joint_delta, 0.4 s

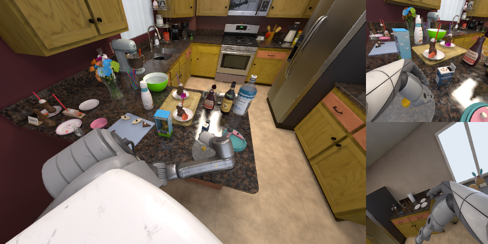R joints 15 100 48 132 -112 100 -52, 442 -396 667, 89 20 -42, 27 -95 13, 104, tips 9 -10 133, 25 112 135, 7 113 135, -11 113 131. L joints 12 12 -34 106 -35 -110 136, 564 257 90, 60 9 -80, 17 -99 2, 10, tips 15 -32 134, 17 -69 135, 7 -47 80, -11 -43 71. Torso joints 914. Base. Head 43 45. Camera 113 53 700, 51 48 -71, 69 -73 0

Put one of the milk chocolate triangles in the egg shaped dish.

R499500499501499499501500 L312524522660414602431501t500500500i500500500m500500499r500500500 T501 B500500500 E500500
